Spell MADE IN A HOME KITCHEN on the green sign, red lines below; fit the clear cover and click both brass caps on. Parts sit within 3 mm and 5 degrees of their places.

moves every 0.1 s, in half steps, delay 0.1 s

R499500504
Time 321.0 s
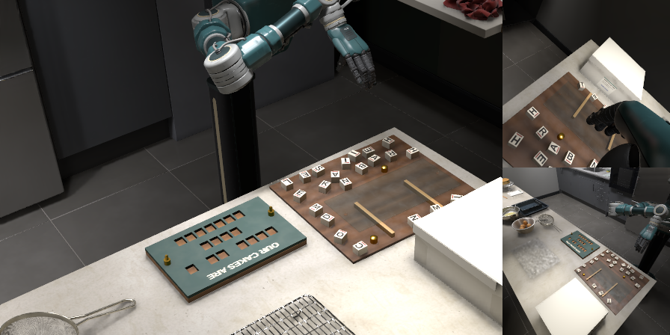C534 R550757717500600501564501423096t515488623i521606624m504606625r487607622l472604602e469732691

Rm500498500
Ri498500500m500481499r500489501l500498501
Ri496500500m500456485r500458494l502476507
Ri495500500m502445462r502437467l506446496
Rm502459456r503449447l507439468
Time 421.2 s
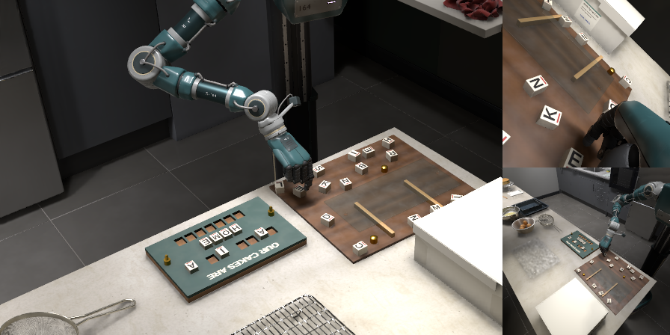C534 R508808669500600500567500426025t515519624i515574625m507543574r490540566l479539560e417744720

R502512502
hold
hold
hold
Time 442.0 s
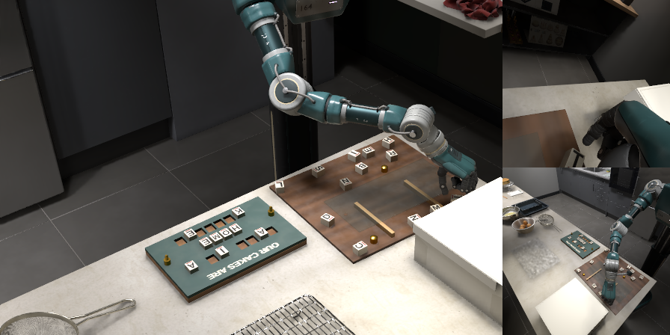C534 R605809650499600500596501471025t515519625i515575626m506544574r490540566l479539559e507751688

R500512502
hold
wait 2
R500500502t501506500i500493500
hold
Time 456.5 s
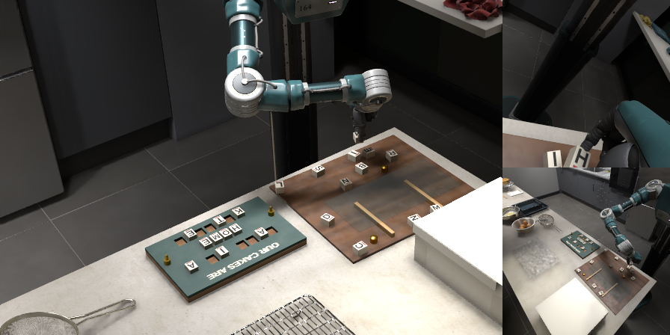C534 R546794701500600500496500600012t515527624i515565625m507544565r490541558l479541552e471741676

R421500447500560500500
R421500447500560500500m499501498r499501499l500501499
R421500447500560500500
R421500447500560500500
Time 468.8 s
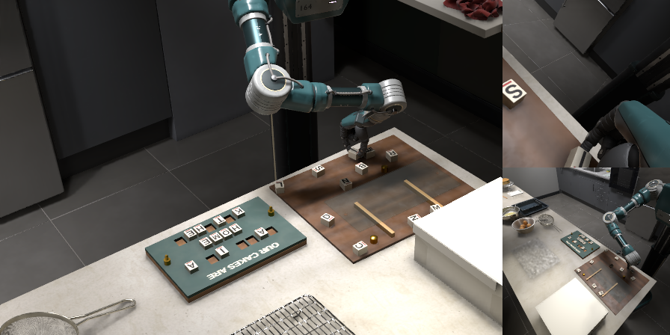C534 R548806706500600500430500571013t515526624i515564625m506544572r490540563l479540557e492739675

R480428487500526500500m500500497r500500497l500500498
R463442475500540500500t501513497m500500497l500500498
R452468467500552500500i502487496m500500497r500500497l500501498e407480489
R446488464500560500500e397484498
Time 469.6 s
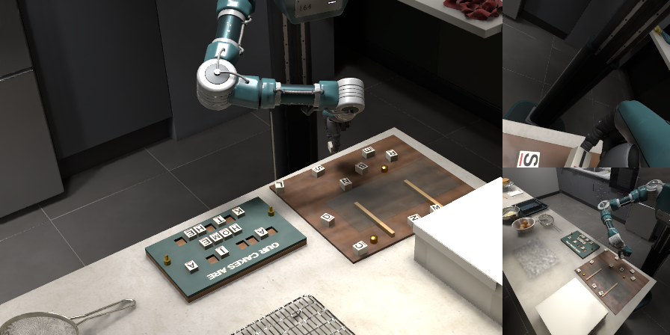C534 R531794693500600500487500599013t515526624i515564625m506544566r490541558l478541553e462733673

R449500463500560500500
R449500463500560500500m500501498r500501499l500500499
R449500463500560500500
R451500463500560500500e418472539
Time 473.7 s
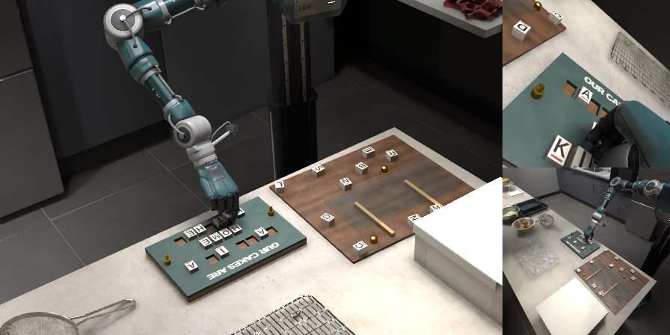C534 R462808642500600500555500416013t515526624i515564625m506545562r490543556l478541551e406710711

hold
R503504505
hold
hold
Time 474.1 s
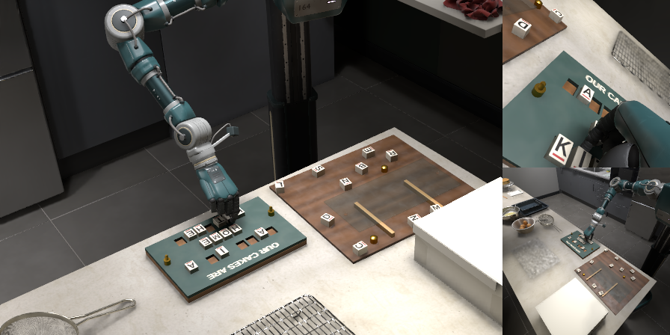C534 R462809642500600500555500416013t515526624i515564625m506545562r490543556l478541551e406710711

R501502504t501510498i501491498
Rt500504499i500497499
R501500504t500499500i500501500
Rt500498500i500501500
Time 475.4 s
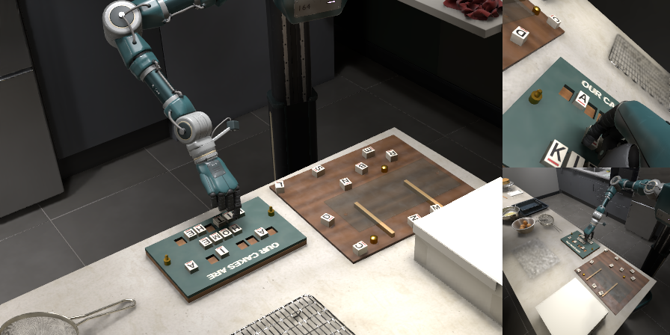C534 R465801642501600500554499416025t515519624i515574626m506543573r490540562l479539556e405706712

R601466502505506495500r500500502
R617488500505508493500r500500502l500500501
R619496500505508493500r500500502
R619498502503508492500
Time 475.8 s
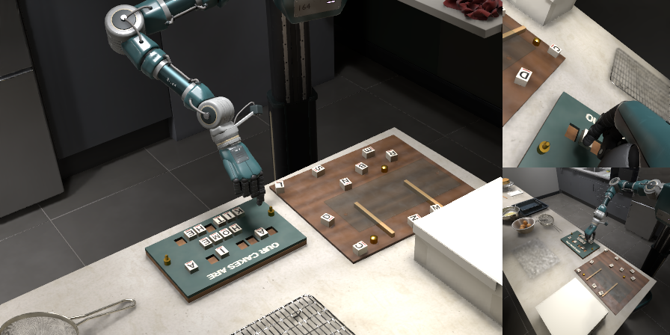C534 R485795641505600503550500413025t515519624i515575626m506544574r490540565l479539559e410714705

R617496502503508492500
R617498502503508494500m500500501e560556450
R617498500503506494500e566552449
R619498500503506492500e573552452
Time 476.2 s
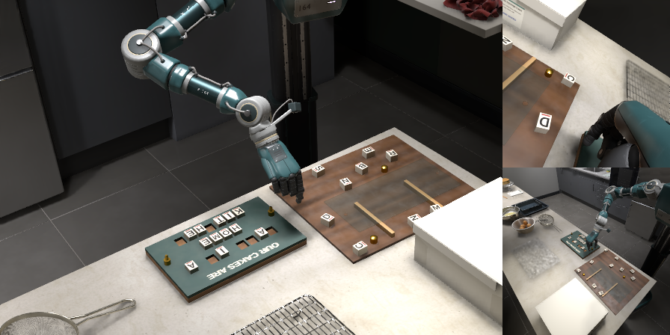C534 R509795641510599505545500411025t515519624i515575626m506543574r490540566l479539559e423726694

R617498500503508492500e579554456
R617498500503508492500e582552461
R617498500503508492500e588548464
R617498500501508492500e591542468
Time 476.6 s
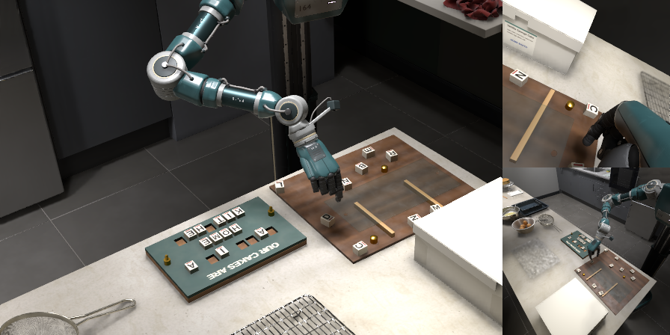C534 R533795641516598507541500409025t515519624i515575626m506543574r490540566l479539559e440737686

R617498500501508494500
R617500502503508494500
R617498500503508492500
R617500500501508492500e601524486
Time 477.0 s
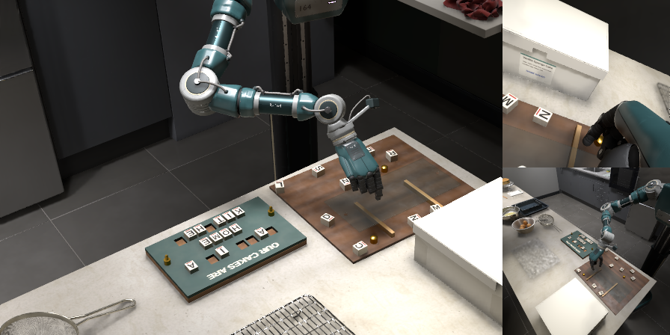C534 R557795640521597509535501406025t515519624i515575626m506543574r490540566l479539559e460744681

R615504502501508492500e602518490
R605518502501506492500e597518499
R591528501501506492500e586518508
R563532501
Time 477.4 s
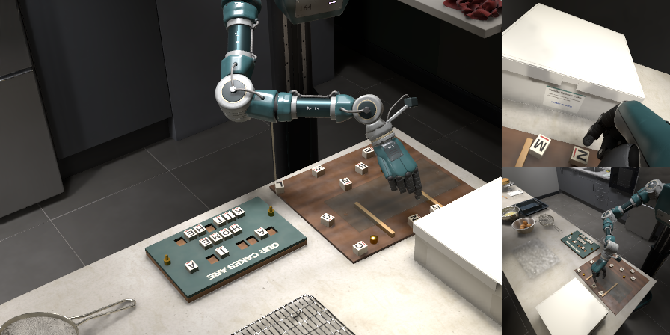C534 R580797640526596509531501405025t515519624i515575626m506543574r490540566l479539559e480748680

R536528503
R514518502
R504506503500502498500
hold
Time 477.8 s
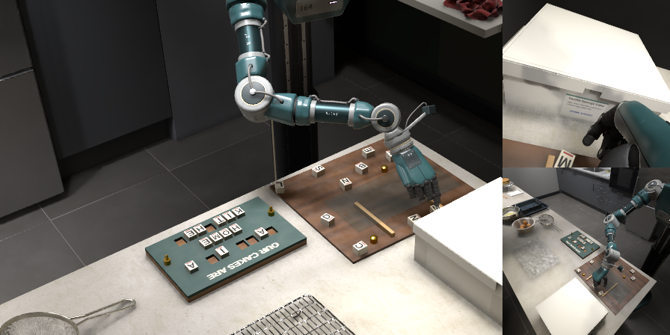C534 R586802639528596509529500404025t515519624i515575626m506543574r490540566l479539559e485750682

hold
R508508503
R516516502
R520528505
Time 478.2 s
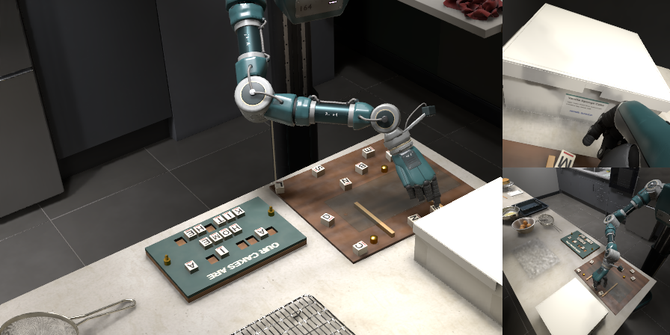C534 R587802639529595509529500404025t515519624i515575626m506543574r490540566l479539559e485750682

R518534502498500502500
R512534504
R504524503
R499512504
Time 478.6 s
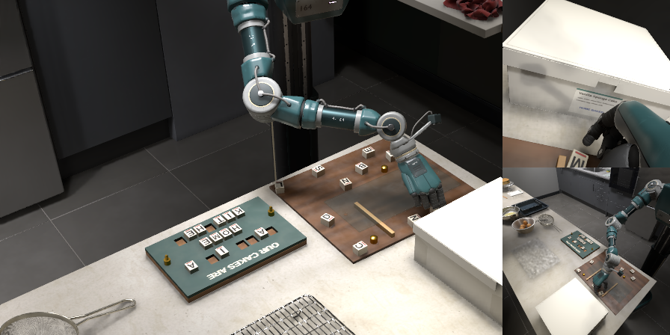C534 R590809640528596509529500404025t515519624i515575626m506543574r490540566l479539559e490752684

R499504504
hold
R502500502
Rt500503500i500497500
R502500502t500505500i500494500
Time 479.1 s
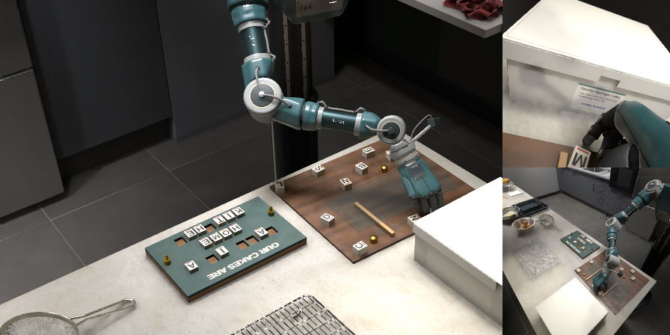C534 R590811640528596508529500404025t515519624i515575626m506543574r490540566l479539559e490752685

R502500502t500505500
R502502502t500505500i500494500
Rt500504500i500494500
Rt500504500i500494500
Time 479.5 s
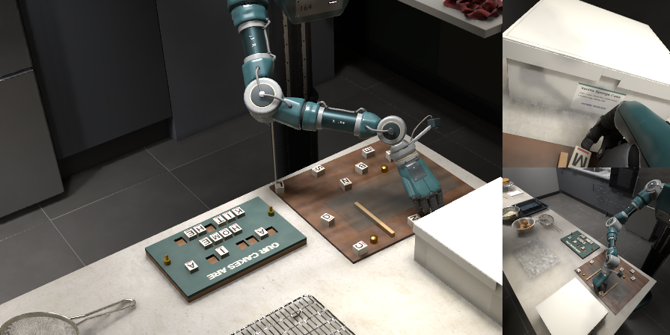C534 R590811640528596508529500404015t515525625i515567626m506543574r490540566l479539559e490753685

Rt500501500i500499500
R500494502t500505499i500495499m500500499
R500490502t501510498i502490497m500500497r500501498l500500498
R500478502t501513497i502486496r500500497l501500497
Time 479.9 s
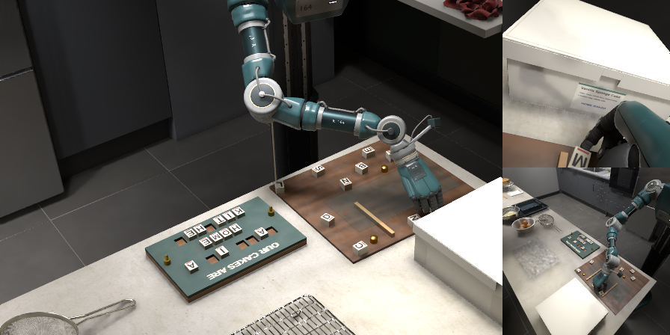C534 R590810640528596508529500404013t515526625i515565626m507544573r490540565l479539559e490752684

R499464504500498500500m500500497r500500497e492484485
R492440503500488500500t501514496i501486496m500500497r500500497l501501497
R478428499500478500500i502487496m500500497r500500497
R460440494500462500500m500500497l500500498
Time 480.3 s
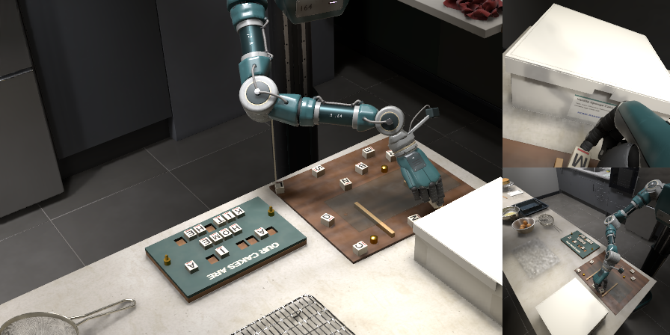C534 R588800640528596510536500407012t515527624i515565625m507544569r490540561l479540555e485748680

R448464495500448502500m500500497r500500497l500500498
R442484494500442502500
R442492494500440500500m500500497r500501497l500501498
R443496492502440500500
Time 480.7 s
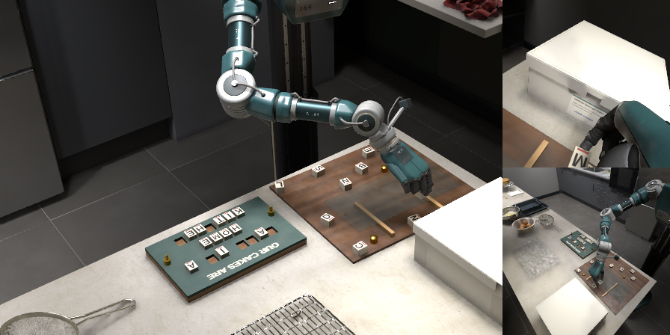C534 R578795638522596518564500423012t515527624i516565625m507544567r490540559l479540553e475741676

R443498492500440500500m500500497l500501498
R443500492500442500500
R442500494500442500500m500501498r500501499l500501499
R442498494500440500500
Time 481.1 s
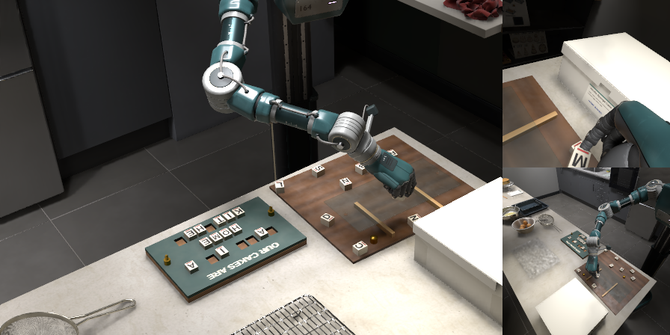C534 R566795637513596526589500455012t515527624i516565625m507544563r490541557l478541551e467735673

R444498494500440500500
R446500497500440500500r499502499
R446500497500440500500
R444498496500440500500
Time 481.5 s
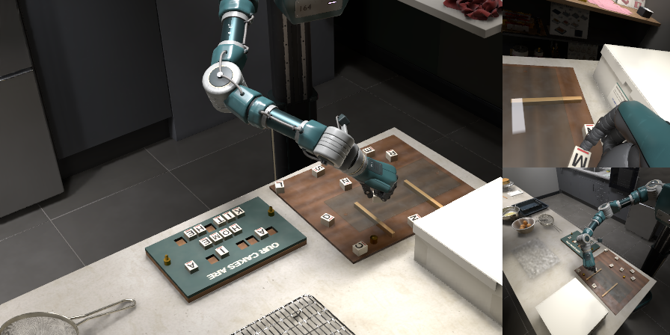C534 R552795636500596529600500501013t515527624i516565625m507545563r490543556l478542551e469734673

R444498494500440502500e538478485
R444498496500440502500e545476484
R444498496500440502500e548478487
R444500498500440502500e550480489
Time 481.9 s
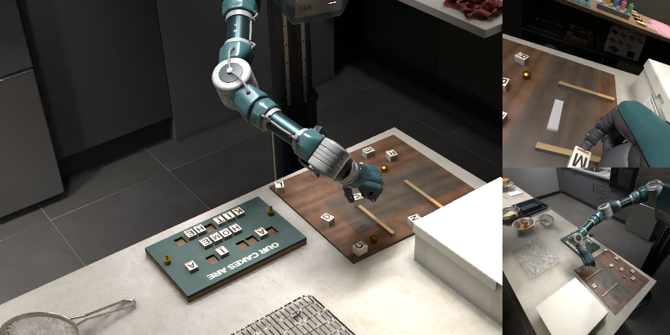C534 R540794634489596527591499541013t515527624i516565625m507545563r490543556l478542551e476730670

R444500496498440502500
R442500498497440504500
R442498498499440504500
R442500498499440504500
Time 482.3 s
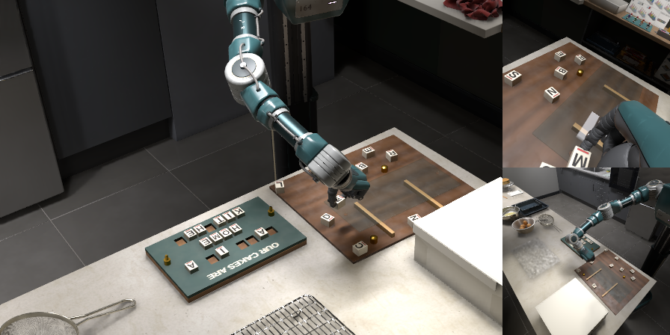C534 R528795633479596520566499575013t515527624i516565625m507545563r490543556l478542551e483727668

R442500498500440502500
R439500500498440502500
R439498500498440502500
R439498500497440504500
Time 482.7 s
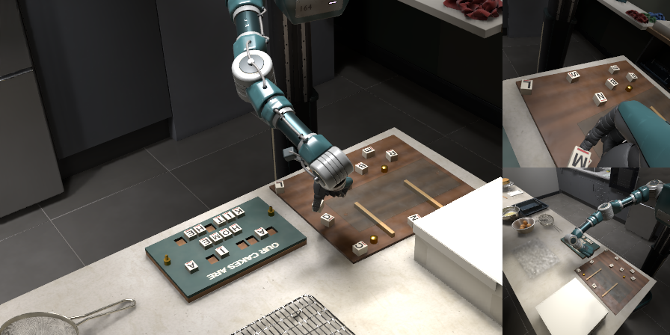C534 R517795632474596510535499594013t515527624i516565625m507545563r490543556l478542551e485726668

R441498502499442504500e478488495
R441498502500442502500e469486494
R441500500500442502500e462486497
R439502500500440502500t502513497e458484498
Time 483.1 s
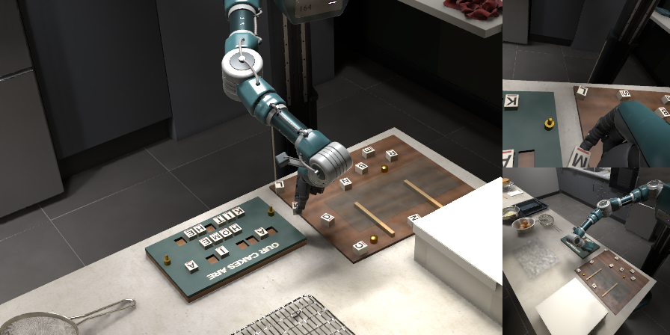C534 R503795631471596496489500599013t515527624i516565625m507545563r490543556l478542551e476723667

R441504500500442502500e456476498
R445514500500446500500e460480498
R452526499500454500500
R467532502500468500500
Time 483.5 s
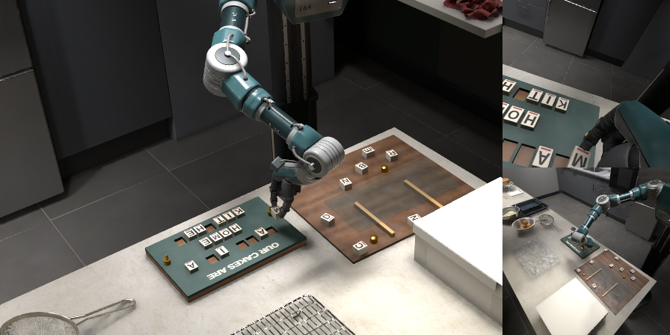C534 R492798629475596486452500588013t516527624i516564625m507545563r490543556l478542551e467719667

R484530502500482502500
R495518503
R502506502500498500500
hold
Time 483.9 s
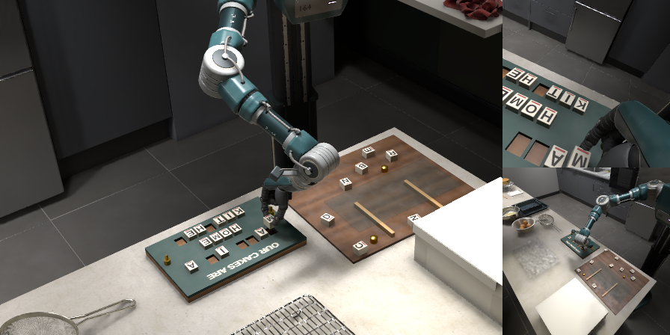C534 R490802629475596484445500584013t516527624i516564625m507545563r490543556l478542551e467721667

hold
hold
hold
R501504504
R503508506
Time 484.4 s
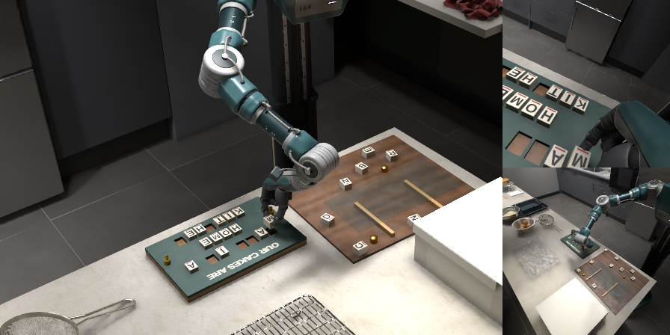C534 R489802629476596484445500584013t516527624i516564625m507545563r490543556l478542551e467721667

R503512506
R503514505
R501516504
R501514504
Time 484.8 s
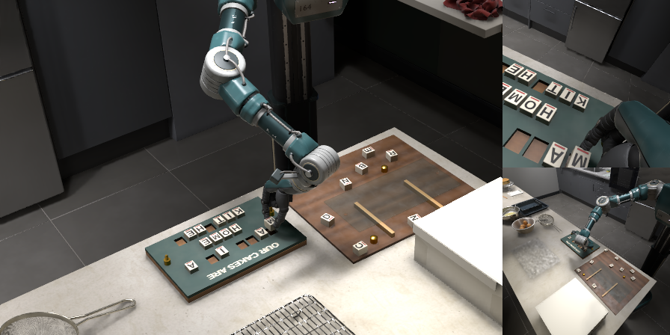C534 R490805630475596484445500584013t516527624i516564625m507545563r490543556l478542551e468723668

R502512502
R502512502
R502512502
R501510504
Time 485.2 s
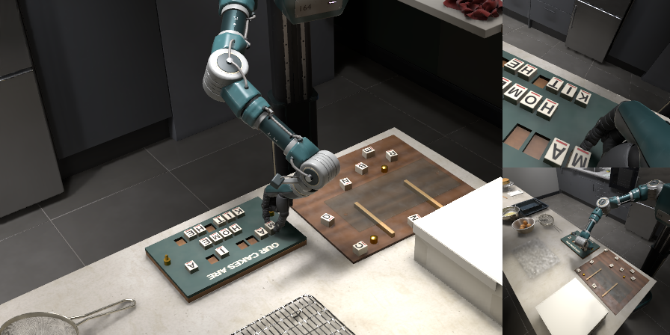C534 R490808630475596484445500584013t516527624i516565625m507545563r490543556l478542551e469724668

R502506502
hold
hold
Rt501510498i501490498
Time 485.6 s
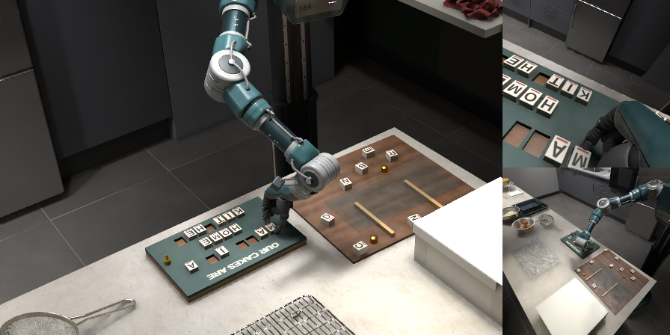C534 R490809630475596484445500584013t516527624i516565625m507545563r490543556l478542551e470725668

R500498502t500503499i500497499
Rt500499500i500501500
R502496502t500499500i500501500
R501494504t500498500i500502500
Rt500498500i500502500
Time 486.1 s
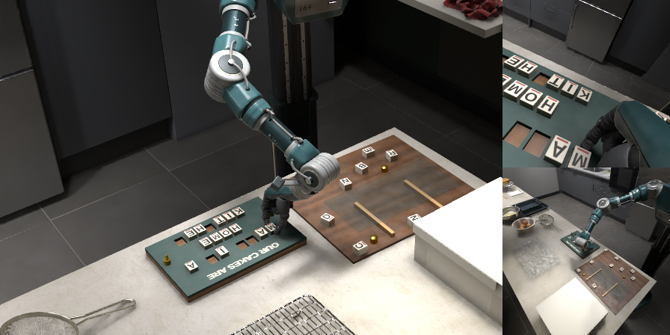C534 R490809630476596484445500584016t515525624i515567626m507545563r490543556l478542551e469725668

R499496504t500496500i500504500
R502494502t500498500m500499502r500499502l500499501
R502486502m500499506r500498504l500498504
R503474505m500500507r501496505l501497504
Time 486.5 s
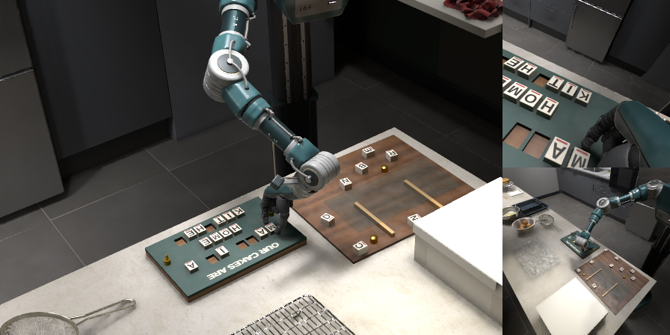C534 R490807630475596484445500584020t515522624i515571626m507544565r490542558l478541552e469724668

R510454514500502498500m500500506r500498506l501499505
R525440524503502496500m499500506r500500504
R547450543505504495500r500501503l500500503e497472492
R568472562507506491500r500500502e509474491
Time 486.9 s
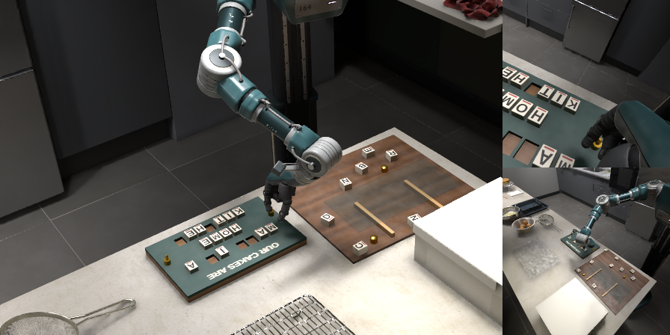C534 R495798634478596486446500584020t515522624i515571626m506544573r490541563l478539557e465719667

R579488570508508489500m500500501r500500502l500500502e517490494
R581496572508508489500r500500502e520508499
R581500572508508489500l501500501e524520501
R581500572508510487500e524518501
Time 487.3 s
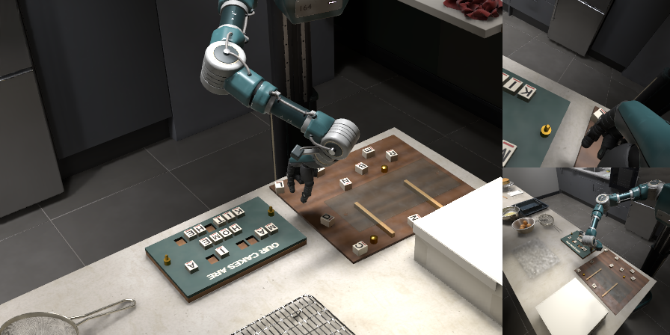C534 R511796648484598491451500587020t515522624i516571626m506543574r490541566l478539559e469719667

R581500572506510487500
R579500572506508489500
R579502572506508489500
R579504572508508487500
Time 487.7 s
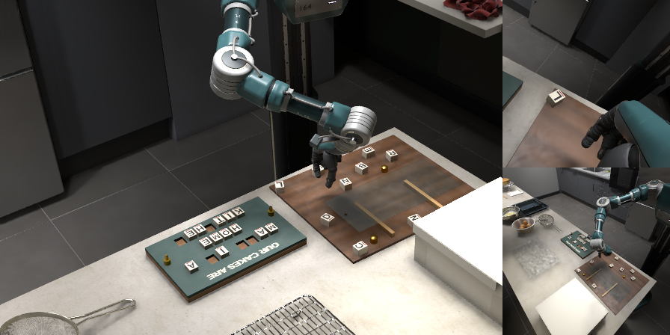C534 R528797662492600496457500590020t515522624i516571626m506543574r490541566l479539559e474723667

R572512565506506489500e531522506
R559518555505506491500e529520506
R541522538503504492500
R525522524
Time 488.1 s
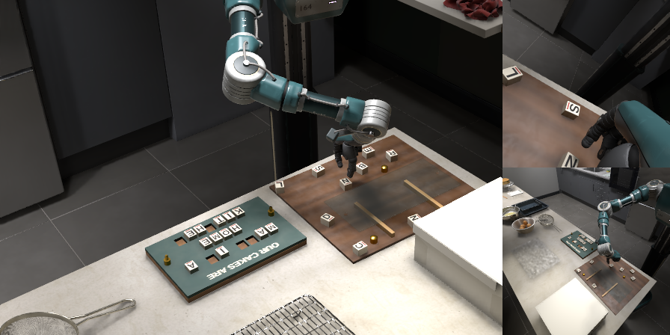C534 R539799672498600500460500592020t515522624i516571626m506543574r490541566l479539559e479726668

R511514510
hold
hold
hold
R495506503500502500500
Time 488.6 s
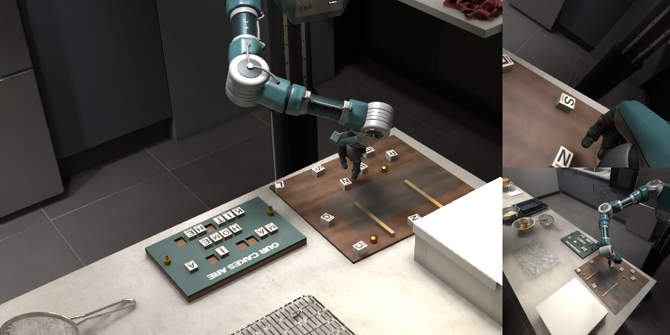C534 R541802674500600500460500592020t515522624i516571626m506543574r490541566l479539559e481729669

R490514503
R488526502500502500500
R490532501
R494532503
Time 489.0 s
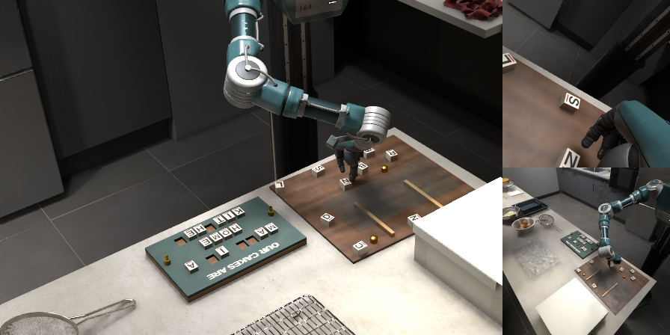C534 R539807674500600500462500592020t515522624i516571626m506543574r490541566l479539559e480731670

R498522502
R502510502
hold
R501500504
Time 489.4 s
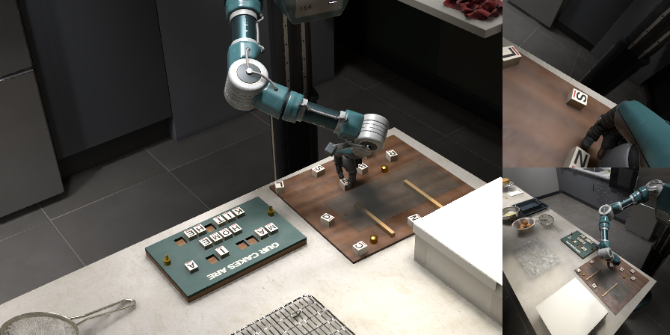C534 R539810674500600500462500592020t515522624i516571626m506543574r490541566l479539559e480732671

hold
Rt500503500i500496500
R502500502t500505500i500494500
R502502502i500494500
Rt500504500i500494500
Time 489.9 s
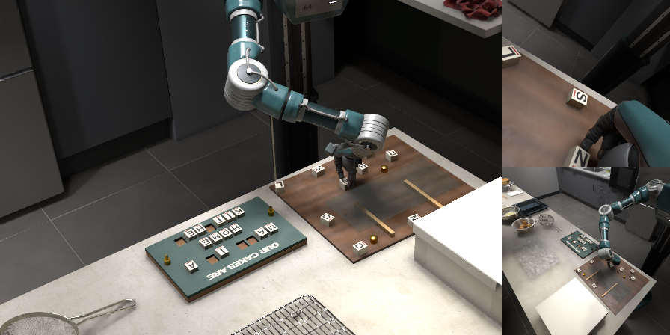C534 R539810674500600500462500592014t515526624i516567626m506543574r490541566l479539559e480733671

Rt500501500i500497499
Rt500505499i500493498m500500499r500500499
Rt500511497i501489496m500500497r500500497l500500497
R502496502t501514496i502487496
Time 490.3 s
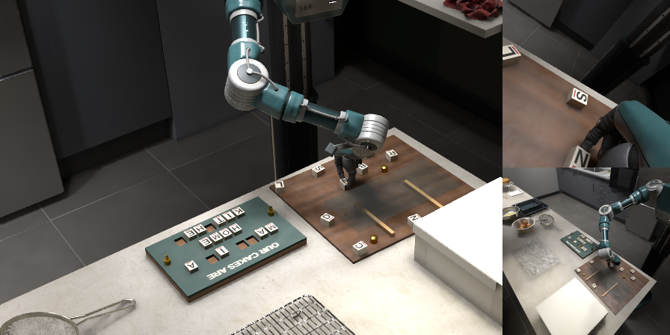C534 R539810674500600500462500592013t515526624i515565625m506544573r490541565l479539559e480733671

R502492502m500500497r500500497l501500497
R500478502i502487497m500500497r500500497l501501498
R498464502500502500500m500500497l501501498
R490442499500510500500m500500497r500500497l500500498e471470488
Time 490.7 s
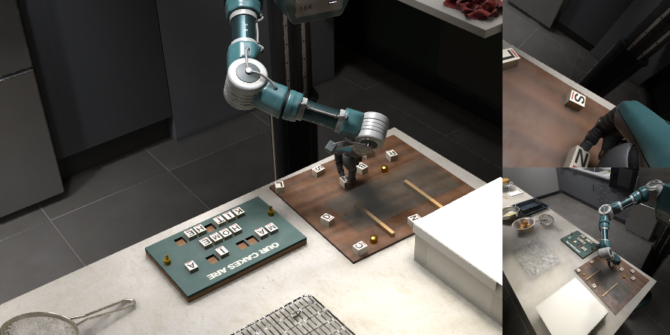C534 R539806674500600500462500592012t515527624i516565626m506544569r490540561l479540555e479731670

R477430491500520500500m500500497l500500498e453462487
R456440482500536500500m500500497r500501497l500500498
R439466473500550500500
R429486470500558500500m500500497r500501498l500501498
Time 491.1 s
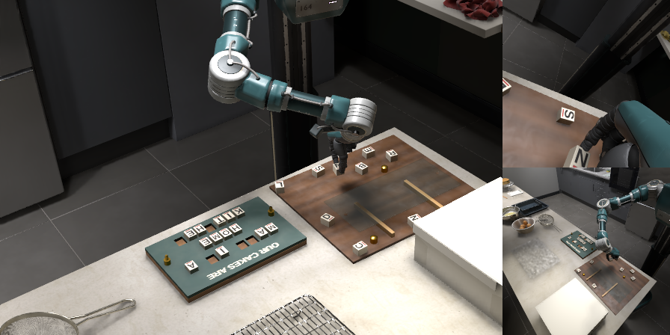C534 R531795670500600499484500599012t515527624i516565626m506544565r490541558l479540553e465725669

R430496468502558498500
R432498468502558500500m500501498r499501498
R432500468500558500500
R431500470500558500500e416482535
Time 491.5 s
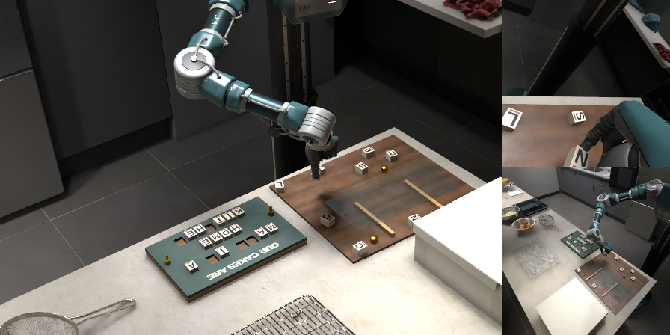C534 R516794663500600500525500597012t515527624i516565626m506545563r490542556l478541551e446724675

R430500468500558500500
R430498468500558500500
R430498468500558500500
R429500470498558500500
